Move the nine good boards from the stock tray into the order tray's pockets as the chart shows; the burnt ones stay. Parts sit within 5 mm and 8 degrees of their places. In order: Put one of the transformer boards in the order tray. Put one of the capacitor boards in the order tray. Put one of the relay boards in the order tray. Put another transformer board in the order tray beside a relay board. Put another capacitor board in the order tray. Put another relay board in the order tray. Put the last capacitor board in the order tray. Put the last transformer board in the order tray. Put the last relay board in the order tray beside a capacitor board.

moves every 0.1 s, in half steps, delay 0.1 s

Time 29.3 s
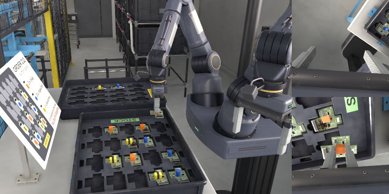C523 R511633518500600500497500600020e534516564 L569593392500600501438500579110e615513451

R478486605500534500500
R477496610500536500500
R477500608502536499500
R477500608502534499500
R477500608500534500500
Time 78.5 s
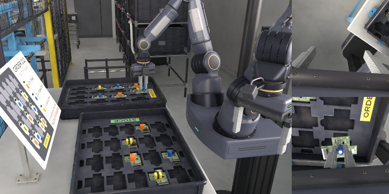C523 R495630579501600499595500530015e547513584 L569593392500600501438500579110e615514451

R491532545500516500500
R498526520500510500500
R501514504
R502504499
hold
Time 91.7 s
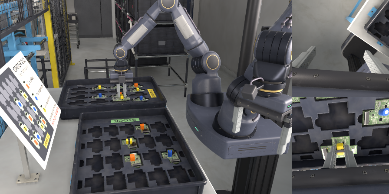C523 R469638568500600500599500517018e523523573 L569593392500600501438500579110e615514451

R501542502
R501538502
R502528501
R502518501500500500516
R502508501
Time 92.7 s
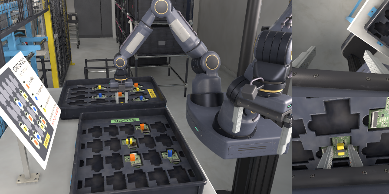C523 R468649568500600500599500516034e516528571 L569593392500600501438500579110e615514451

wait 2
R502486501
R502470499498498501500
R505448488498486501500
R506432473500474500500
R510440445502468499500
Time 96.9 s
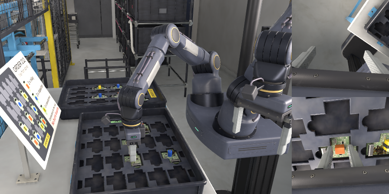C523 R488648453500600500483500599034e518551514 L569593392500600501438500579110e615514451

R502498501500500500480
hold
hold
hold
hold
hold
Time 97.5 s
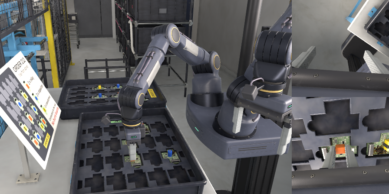C523 R488648453500600500483500599020e518551514 L569593392500600501438500579110e615514451

hold
R501498502500500500492
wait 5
R503498503
hold
hold
hold
R501486502
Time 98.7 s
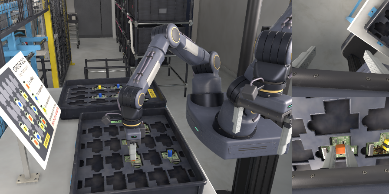C523 R488648453500600500483500599020e518551514 L569593392500600501438500579110e615514451

R501468504498502501500
R501440510498512501500
R503422522500522500500
R506426553502530499500
R507444584502536499500
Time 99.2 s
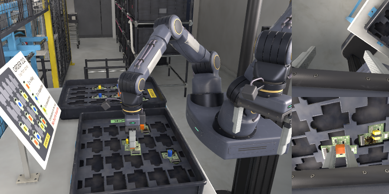C523 R488635456500600500495500600020e521544518 L569593392500600501438500579110e615514451

R506466603500538500500
R506488609500536500500
R507496613500538500500
R509498612500538500500
R510498614502538499500
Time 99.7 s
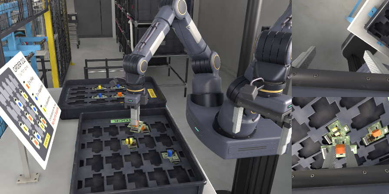C523 R490629485500600499530501595020e526527536 L569593392500600501438500579110e615514451

R507498611502538499500
R506498613500538500500
R509498610500536500500
R508500615500538500500
R507500613502538499500
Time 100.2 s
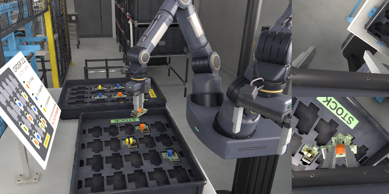C523 R492629515500600500562501578020e533518554 L569593392500600501438500579110e615514451

R508498615502538499500
R507498611500536500500
R509498610500536500500
R508500608502536499500
R507502613502538499500
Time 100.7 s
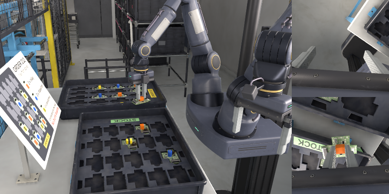C523 R494629546500600500586500551020e540513570 L569593392500600501438500579110e615514451

R506508609500538500500
R507520598500536500500
R504532582502530499500
R503534551502522499500
R502528520501514502500
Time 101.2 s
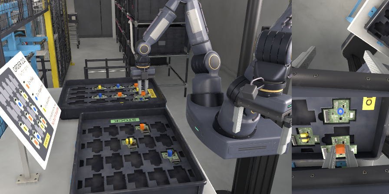C523 R496634572501600500598499521020e543513580 L569593392500600501438500579110e615514451

R502516508
R501504502500502500500
hold
hold
hold
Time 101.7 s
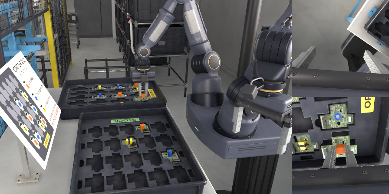C523 R496637573500600500599500517020e540514579 L569593392500600501438500579110e615514451

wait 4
R502518499
R502536499
R501540502
R501536502
R502530501
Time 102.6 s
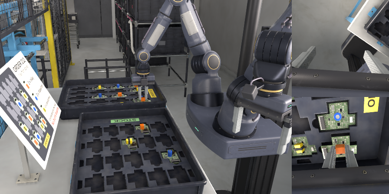C523 R495644573500600500599500517020e534517577 L569593392500600501438500579110e615514451

R502520501500500500514
R502508501
hold
hold
hold
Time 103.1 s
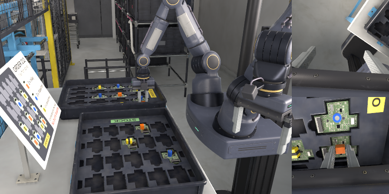C523 R496648573500600500599500517024e529519576 L569593392500600501438500579110e615514451

hold
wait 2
R502490499
R502478499
R502458501
R502440501500500500540
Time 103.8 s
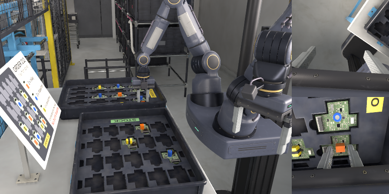C523 R496646573500600500599500517034e531518576 L569593392500600501438500579110e615514451

R504420501500500500540e578472535
R511412501500500500540
R519410500500500500540
R529414499500500500540
R537426497500500500528
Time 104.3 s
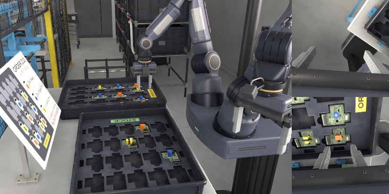C523 R498625573500600500599500517052e553512585 L569593392500600501438500579110e615514451

R539444498
R531462499
R520478498
R510492499
hold
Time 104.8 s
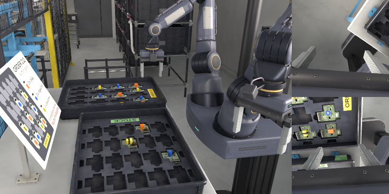C523 R506611572499600500599501517080e569513597 L569593392500600501438500579110e615514451

hold
hold
hold
hold
hold
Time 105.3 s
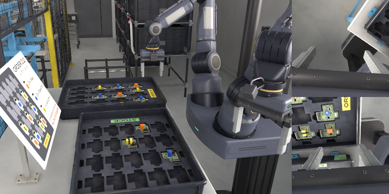C523 R506611572500600500599500517080e569513598 L569593392500600500438500579110e615514451

hold
hold
hold
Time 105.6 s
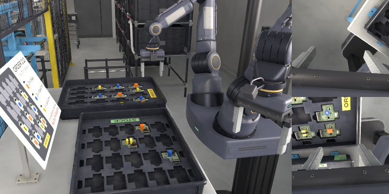C523 R506611572500600500599500517080e569513598 L569593392500600500438500579110e615514451

hold
hold
hold
hold
hold
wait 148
done
